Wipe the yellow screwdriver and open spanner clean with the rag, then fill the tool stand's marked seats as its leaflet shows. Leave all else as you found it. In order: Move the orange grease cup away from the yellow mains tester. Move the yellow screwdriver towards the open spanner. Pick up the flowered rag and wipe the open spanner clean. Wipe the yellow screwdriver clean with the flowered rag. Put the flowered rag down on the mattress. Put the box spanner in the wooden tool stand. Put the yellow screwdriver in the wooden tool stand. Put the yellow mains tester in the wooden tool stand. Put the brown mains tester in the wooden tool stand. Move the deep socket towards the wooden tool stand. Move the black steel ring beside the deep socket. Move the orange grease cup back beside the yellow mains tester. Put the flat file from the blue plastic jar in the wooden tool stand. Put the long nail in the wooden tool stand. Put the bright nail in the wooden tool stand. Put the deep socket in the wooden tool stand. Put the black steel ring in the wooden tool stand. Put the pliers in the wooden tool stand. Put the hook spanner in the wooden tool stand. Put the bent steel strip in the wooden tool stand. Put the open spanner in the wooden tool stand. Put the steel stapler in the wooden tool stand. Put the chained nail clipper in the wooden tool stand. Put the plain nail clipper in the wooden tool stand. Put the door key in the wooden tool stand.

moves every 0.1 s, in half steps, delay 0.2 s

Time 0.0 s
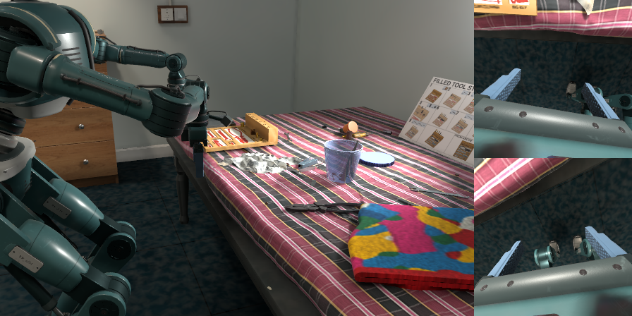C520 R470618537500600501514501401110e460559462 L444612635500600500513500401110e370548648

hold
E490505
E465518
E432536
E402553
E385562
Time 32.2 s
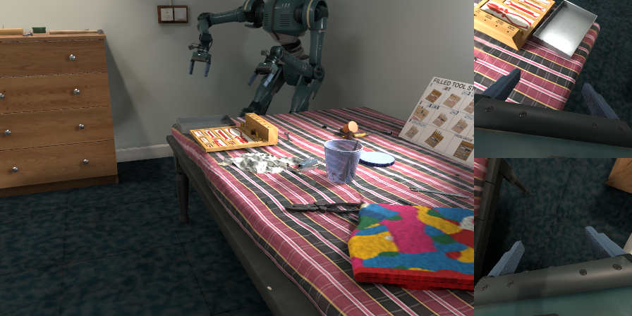C520 R441608885478594474423500564110e450536971 L522607800448571453441510580110e608600863

B501511470
B501510474
B501508478
B501506483
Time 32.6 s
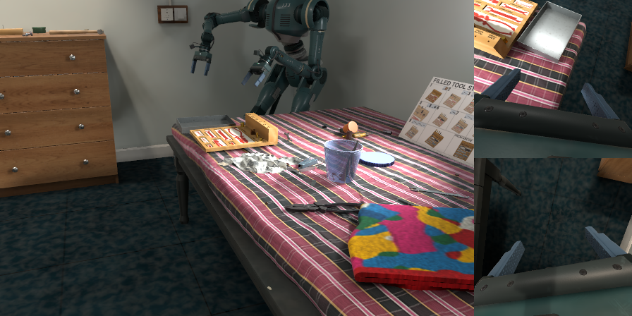C520 R442608896475594476431500573110e462536982 L512607802442571459451510587110e605600854

B501504488
B501503492
hold
hold
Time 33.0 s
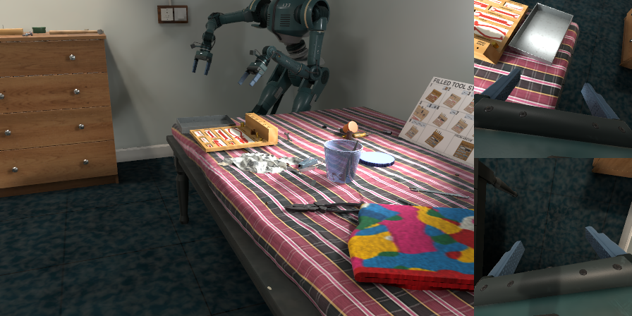C520 R443608901474594478435500576110e466536985 L508607803440571462455510589110e603600851

hold
hold
B502501503
B505503507
B505503507
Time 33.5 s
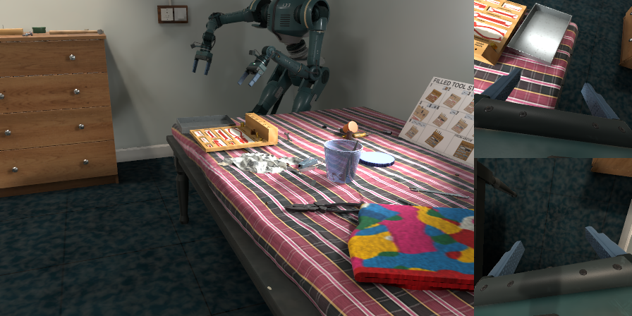C520 R443608901474594478435500576110e466536985 L507607804440571462456510589110e603600851

hold
hold
hold
hold
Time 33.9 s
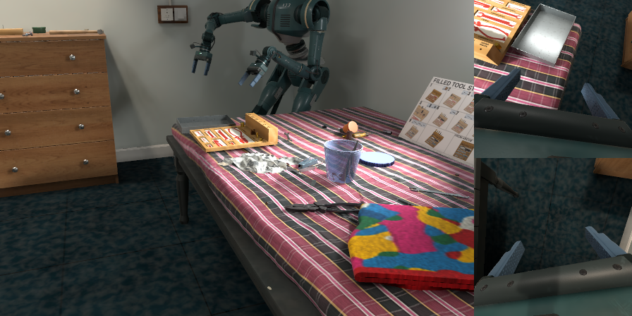C520 R442608897474594477434500575110e464536981 L509607801441571461454510588110e604600850

hold
E501501
E511501
E532501
E560502
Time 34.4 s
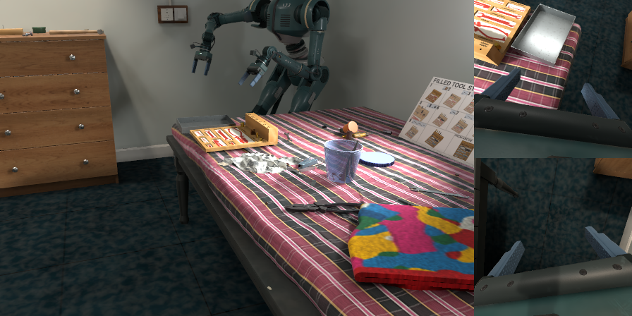C520 R442608897474594477434500575110e464536981 L509607801441571461454510588110e604600850

E589503
E615504
E637505
E653505
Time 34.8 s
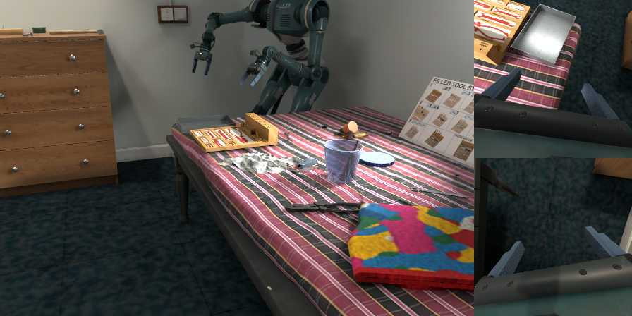C520 R442608897474594477434500575110e464536981 L509607801441571461454510588110e604600850

E663505
E665505
E661505
E649505
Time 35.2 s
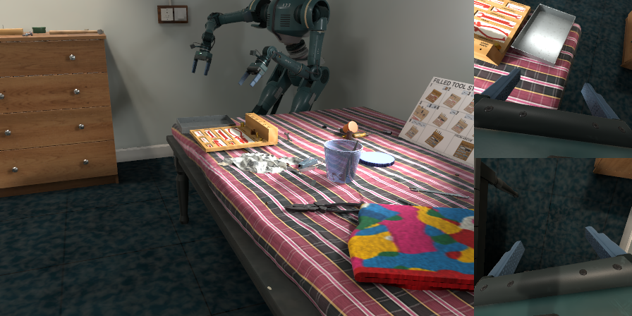C520 R442608897474594477434500575110e464536981 L509607801441571461454510588110e604600850

E632505
E608504
E580503
E548502
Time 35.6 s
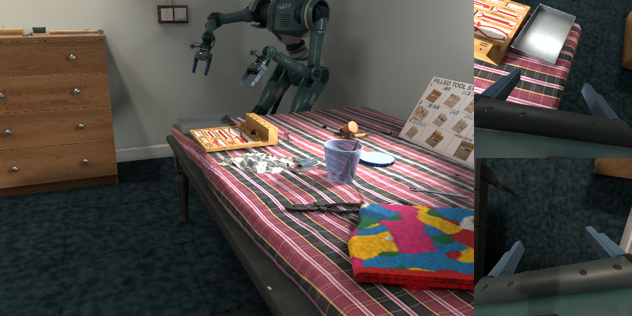C520 R442608897474594477434500575110e464536981 L509607801441571461454510588110e604600850

hold
hold
hold
hold
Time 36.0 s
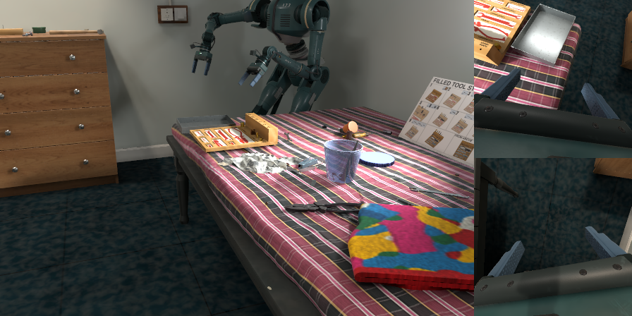C520 R442608897474594477434500575110e464536981 L509607801441571461454510588110e604600850

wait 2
L544506466506482500500
L589514435512466498495
L605516423516460498500
L605516423516460498500
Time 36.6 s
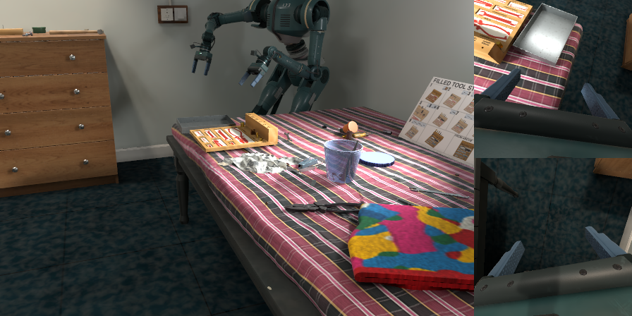C520 R442608897474594477434500575110e464536981 L515608796445572458446508584109e607600851

L605516425516460498500
L603516425514458496495
L603516425514458496500
L605516425514460498500
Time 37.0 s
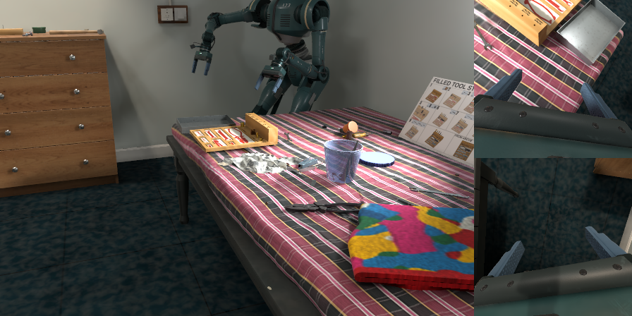C520 R442608897474594477434500575110e464536981 L538612779459578453424499565101e613600849

L605516427516460498500
L603516429516458496496
L603514429514458496500
L603514429514460498497
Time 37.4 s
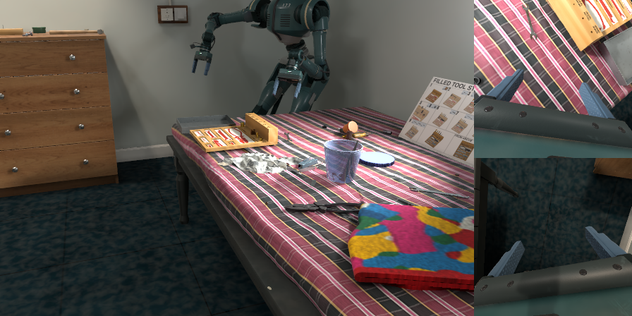C520 R442608897474594477434500575110e464536981 L559615765473584452409494541100e615599846

L603514429514460498500
L603516429516460496500
L603516429516460496500
L603514431514460498495
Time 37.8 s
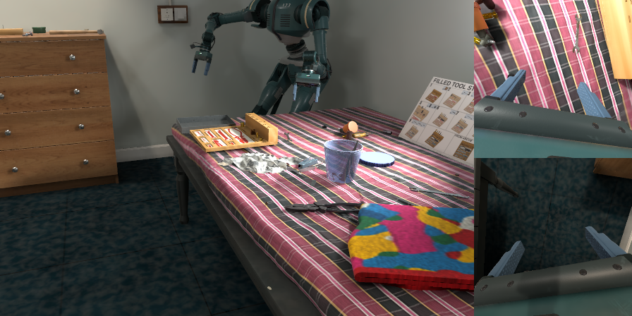C520 R442608897474594477434500575110e464536981 L581618749489589457401493510093e615596837

L603514431514460498500
L603514431514460496500
L603514431514458496500
L595512435512462498500
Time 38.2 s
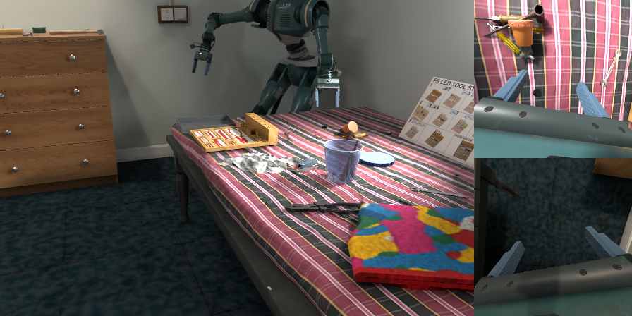C520 R442608897474594477434500575110e464536981 L607623732504595468403496475088e617587819

L558506461508478498500
L518502488502492498497
L500500498498500498497
hold
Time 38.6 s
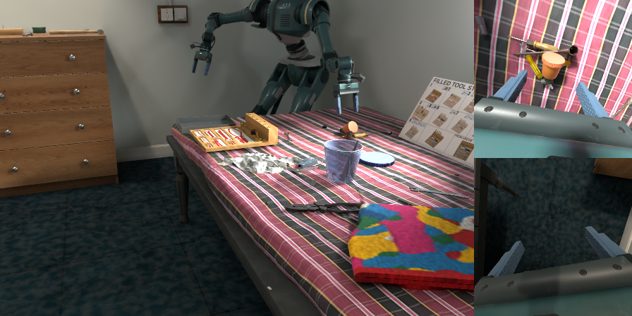C520 R442608897474594477434500575110e464536981 L623625721511597478411500454088e618578808

L500500500500500500500
hold
hold
L506532490498502498485
L510562482496504498475
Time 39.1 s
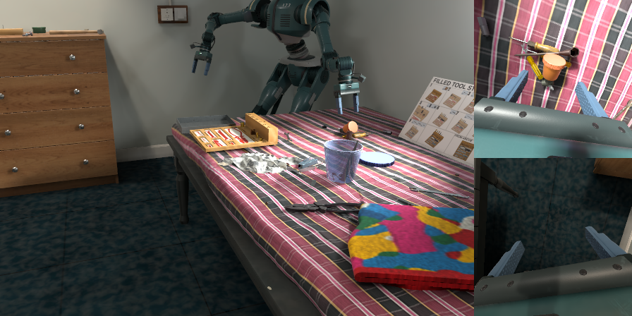C520 R442608897474594477434500575110e464536981 L623625721512597478411500454085e618578808

L510568482494504498500
L510556486
L506542492498502498500
L502528498
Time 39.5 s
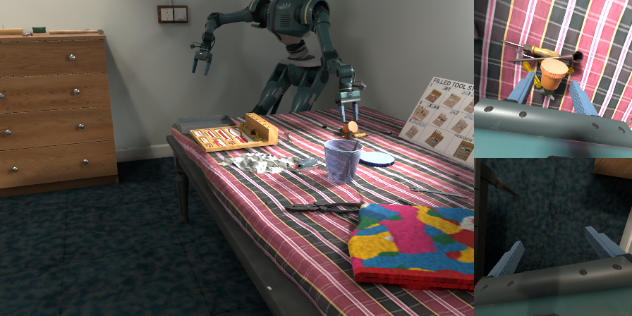C520 R442608897474594477434500575110e464536981 L625637718512596475410500456060e617576806

L500516500
hold
L500500500
hold
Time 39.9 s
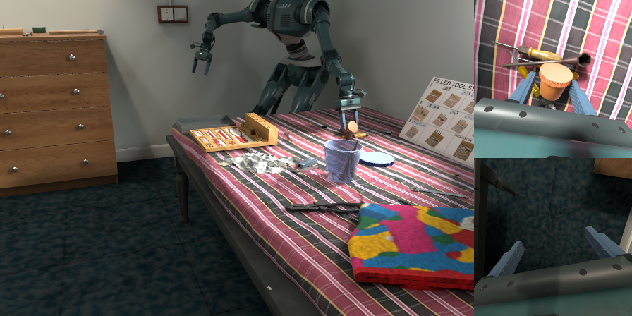C520 R442608897474594477434500575110e464536981 L625642717513596474410500457060e617575805

hold
L500506500
L500510500
L500510500
L500510500
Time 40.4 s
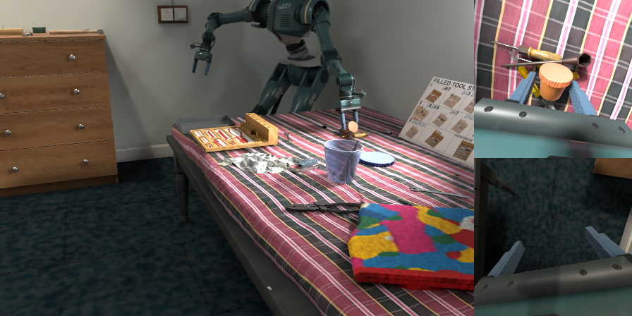C520 R442608897474594477434500575110e464536981 L625643717513596474410500457060e617575805

hold
hold
hold
L500500500500500500495
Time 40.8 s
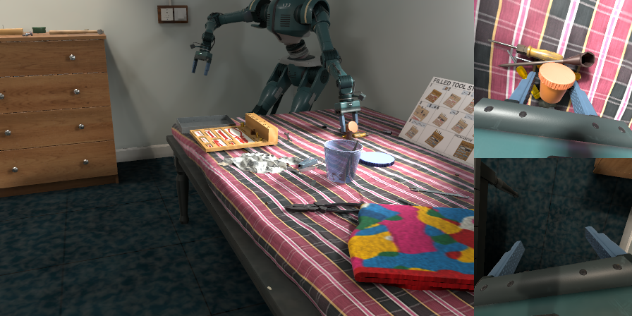C520 R442608897474594477434500575110e464536981 L625644718513596474410501457060e617575805

hold
L500500500500500500495
hold
L500500500500500500495
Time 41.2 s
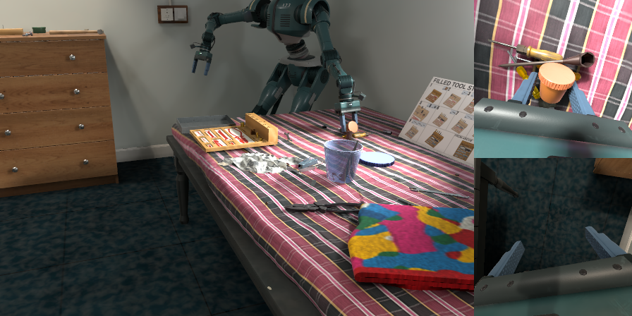C520 R442608897474594477434500575110e464536981 L625644717513596474410501457055e617575805

hold
L500500500500500500495
hold
L500500500500500500495
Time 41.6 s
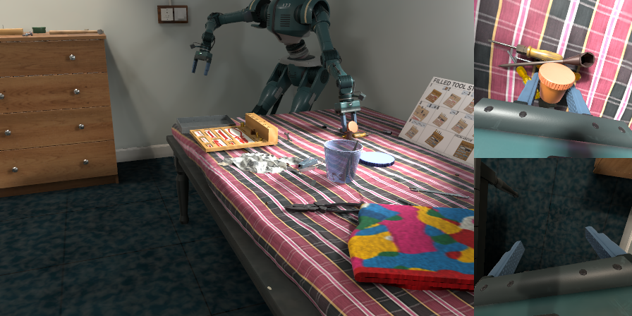C520 R442608897474594477434500575110e464536981 L625644717513596474410500457043e617575805

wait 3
L500470500
L498440504500500502500
L496430534504500504500
L493432568508500504500
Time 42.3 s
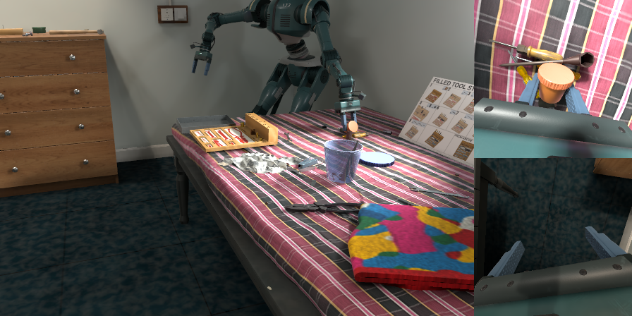C520 R442608897474594478434500575110e464536981 L625642717513596474410500457043e617576806

L491436590512500506500
L489440602516500508500
L489444606518500506500
L491446602516500506500
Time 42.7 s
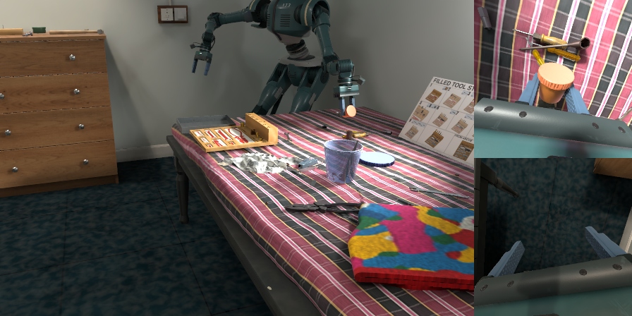C520 R442608897474594477434500575110e464536981 L624627730509597478410499457042e621585816

L493452586514500506500
L493460568512500504500e550500522
L493464560510500504500e618474519
L493458572512500506500e654444517
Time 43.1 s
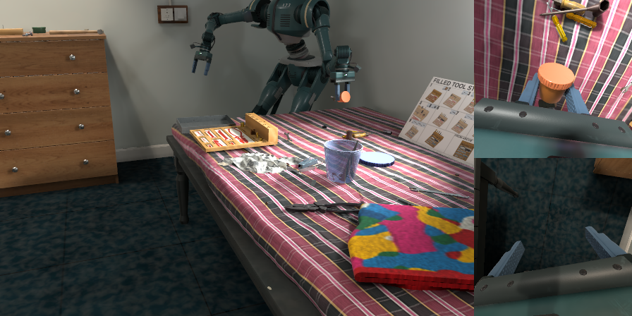C520 R442608897474594477434500575110e464536981 L622615751504599489410499457042e623591826

L489450592516500508500e648426519
L487458578514502506500e598440513
L492480536e538472504
L498496506e508492500
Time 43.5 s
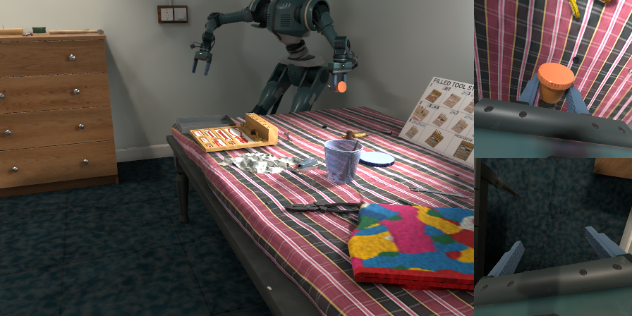C520 R442608897474594477434500575110e464536981 L620604770501600498410500457042e655578832

Le502498500
hold
hold
hold
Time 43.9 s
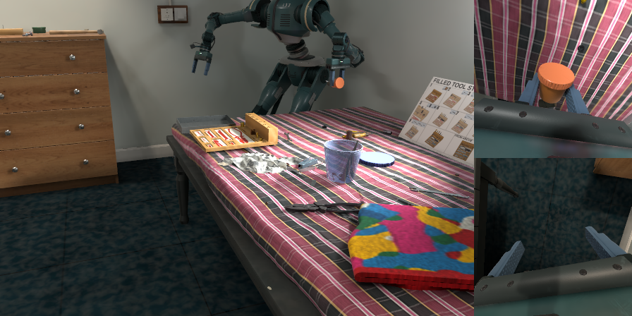C520 R442608897474594477434500575110e464536981 L619603772500600500410500457042e656577832

R500504500e500506500 L500504500e500506500
R500516500e500518500 L500516500e500518500
R500534500e500532500 L500532500e500532500
R500546500e500542498 L500546500e500542502
R500550500e500546498 L500550500e500544504
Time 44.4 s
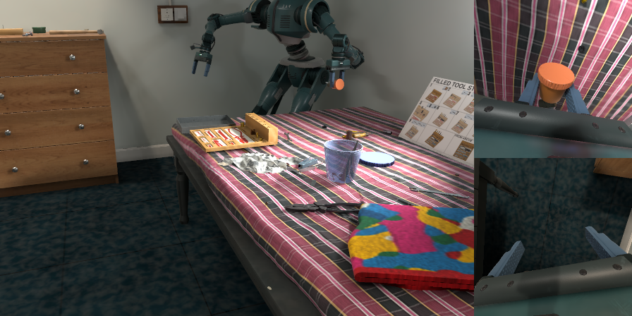C520 R442612897474594477434500575110e464539981 L619607772500600500410500457042e656581832

R500546500e500542498 L500546500e500542502
R500542500e500540500 L500542500e500540502
R500538500e500538500 L500536500e500538500
R500536500e500538500 L500534500e500538500
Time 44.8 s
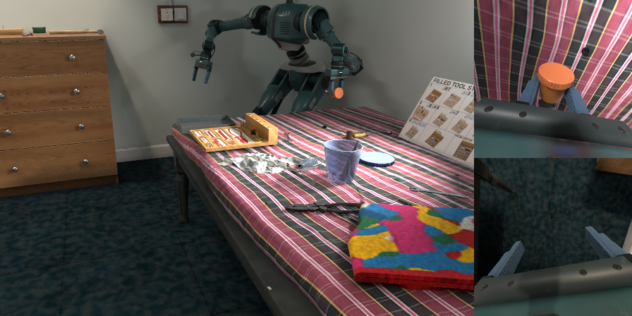C520 R442622897474594477434500575110e464549981 L619618772500600500410500457042e656590832

R500536500e500538500 L500534500e502538498
R502530500e500536502 L500528500e502538496
R500514500e500522502 L500514500e500524496
hold
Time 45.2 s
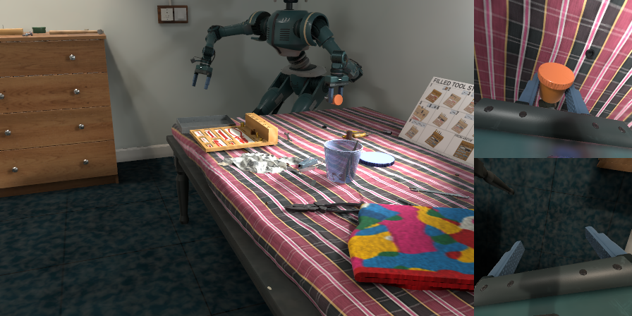C520 R442630897474594478434500575110e464557981 L620625772500600500410500457042e656599832

hold
hold
hold
L500544500e522488510
L500584500500498500500e536478516
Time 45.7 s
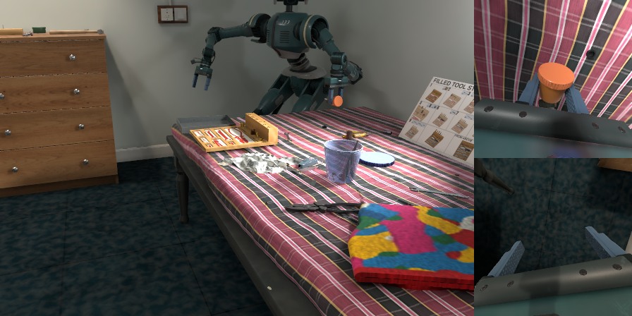C520 R442630897474594477434500575110e464558981 L619626772500600500410500457042e656600832

L502586502e524488516
L500566502
L500546500
L500530500
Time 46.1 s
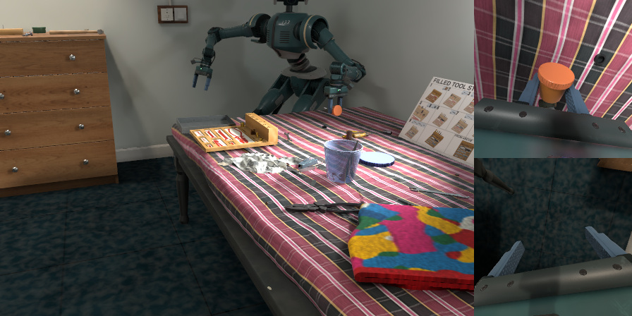C520 R442630897474594477434500575110e464558981 L620641773500600500410500457042e660597835

L500514500
L500504500
hold
hold
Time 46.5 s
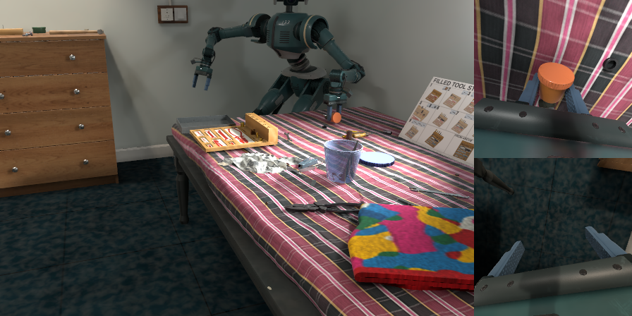C520 R442630897474594477434500575110e464558981 L620647773500600500410500457042e660598836

L500502500
L500506500
L500510500
L500510500
L500510500
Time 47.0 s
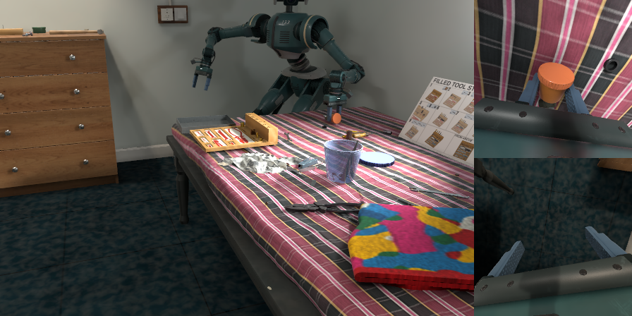C520 R442630897474594477434500575110e464558981 L620648772500600500410500457042e660599836

L500500500
hold
hold
L500498500500500500505
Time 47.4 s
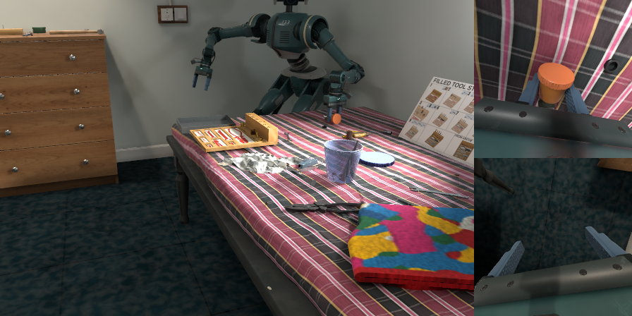C520 R442630897474594477434500575110e464558981 L619648772500600500410500457042e659599836

hold
hold
L500500500500500500512
hold
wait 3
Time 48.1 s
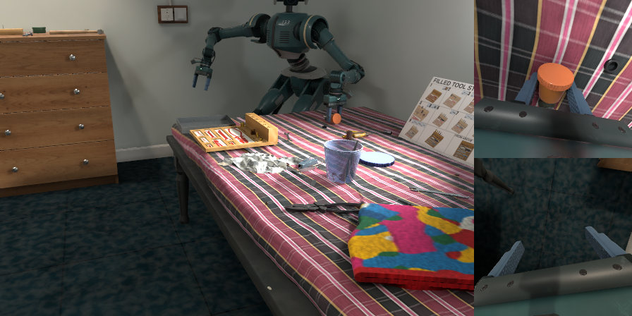C520 R442630897474594477434500575110e464558981 L619648772500600500410500457054e659599836

hold
L500466500
L502434496502504500500e516474480
L512436476502520496500e518456460
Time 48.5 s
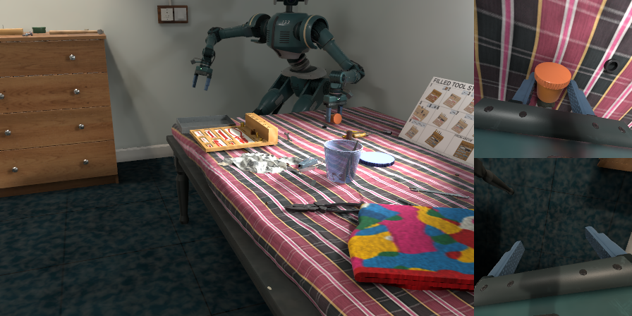C520 R442630897474594477434500575110e464558981 L619648772500600500410500457054e659599836

L524454452502540494503
L533472436502552492500
L535482428500556490503
L537492424498558490500
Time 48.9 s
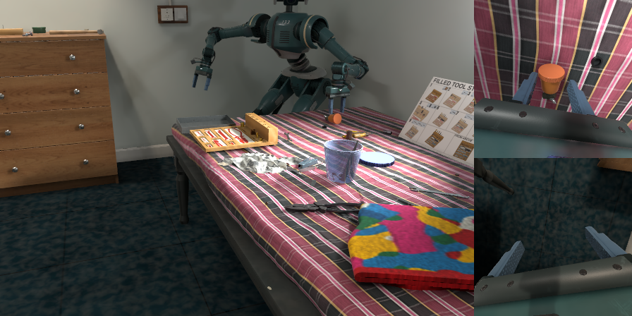C520 R442630897474594477434500575110e464558981 L623635765503600501403503476057e663588825

L539496424496560490500
L539498422496560490500
L537498422496558490500
L537500422494558490500
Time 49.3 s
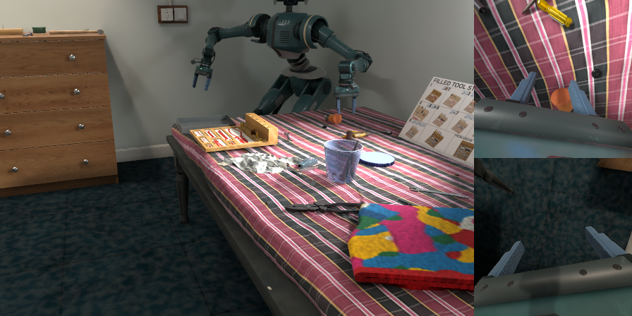C520 R442630897474594477434500575110e464558981 L632633749510599497403511521059e662578815

L535500422494560490504
L537500422494560490500
L537498422494558490503
L535500420492558492500
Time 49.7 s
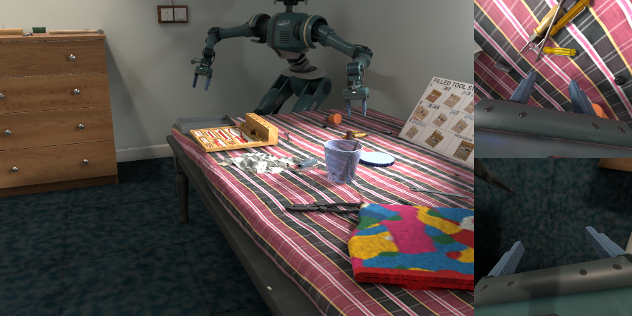C520 R442630897474594477434500575110e464558981 L639633734514599490419517556061e659572809

L531500426490556494500
L518502456494534496500
L504502484498512498500
hold
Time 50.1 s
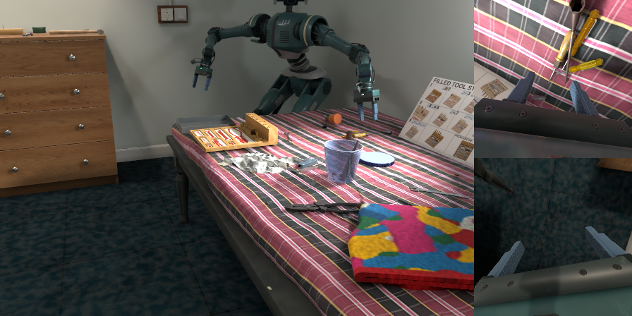C520 R442630897474594477434500575110e464558981 L647633716512597478454525585064e651570801

hold
hold
hold
hold
L498502500
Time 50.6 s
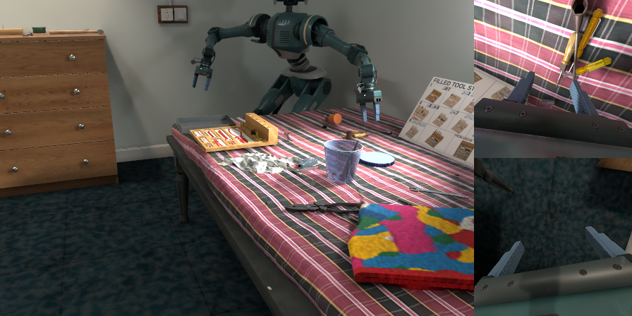C520 R442630897474594477434500575110e464558981 L647633715512597478456526586064e650570801

hold
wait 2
L508510506500502500495
L516520512500504500500
L520524512500506500495
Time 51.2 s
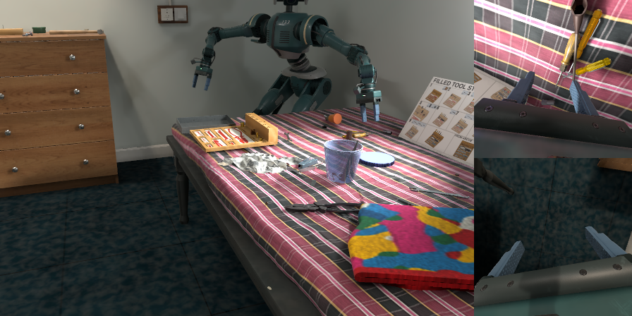C520 R442630897474594477434500575110e464558981 L647633715512597477456526586063e651570802

L520524512
L518526512500504500495
L514526510500504500500
L510526508500504500495
